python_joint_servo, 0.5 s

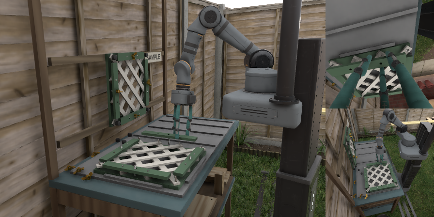R joints 65 -101 43 120 36 19 -140, 377 107 86, -4 20 -98, -74 -66 -10, 51. Torso joints 863. Base. Camera -268 1095 476, 58 -78 -22, -80 -60 -1
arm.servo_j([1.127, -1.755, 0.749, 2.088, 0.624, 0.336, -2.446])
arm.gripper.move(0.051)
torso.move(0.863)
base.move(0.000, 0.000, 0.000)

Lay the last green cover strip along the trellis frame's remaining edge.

arm.servo_j([1.183, -1.803, 0.817, 2.041, 0.679, 0.318, -2.500])
arm.gripper.move(0.042)
